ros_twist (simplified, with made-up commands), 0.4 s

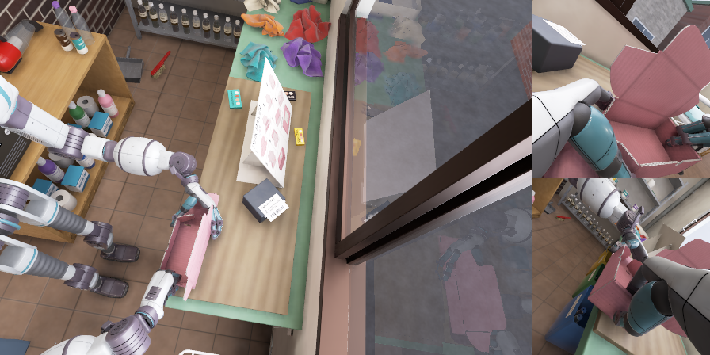R 533 -97 866, 28 21 -94, 2 98 22, 0, tips 22 49 152, 24 73 154, 9 56 76. L 550 96 862, -9 -93 -37, -100 9 1, 119, tips 21 21 147, 30 -132 153, 6 -131 154. Base. Camera 734 -185 1949, 3 44 -90, 98 14 11

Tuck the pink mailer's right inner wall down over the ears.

right_twist: {linear: {x: 0.002, y: 0.002, z: -0.018}, angular: {x: -0.33, y: 0.02, z: -0.09}}
right_gripper: {position: 0.000}
right_thumb: {thumb_x: 0.000, thumb_y: 0.000, thumb_z: 0.000}
right_index: {index_x: 0.000, index_y: 0.000, index_z: 0.000}
right_middle: {middle_x: 0.000, middle_y: 0.000, middle_z: 0.000}
left_twist: {linear: {x: 0.000, y: 0.000, z: 0.000}, angular: {x: 0.00, y: 0.00, z: 0.00}}
left_gripper: {position: 0.119}
left_thumb: {thumb_x: 0.000, thumb_y: 0.000, thumb_z: 0.000}
left_index: {index_x: 0.000, index_y: 0.000, index_z: 0.000}
left_middle: {middle_x: 0.000, middle_y: 0.000, middle_z: 0.000}
cmd_vel: {linear: {x: 0.000, y: 0.000}, angular: {z: 0.000}}
